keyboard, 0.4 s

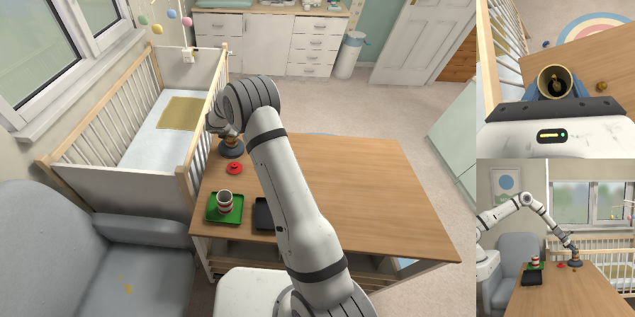R -32 675 755, 22 75 62, 94 0 -34, 57. Base. Head 4 49. Camera 787, 0 75 66, 100 0 0

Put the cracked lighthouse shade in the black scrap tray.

> r72 x3
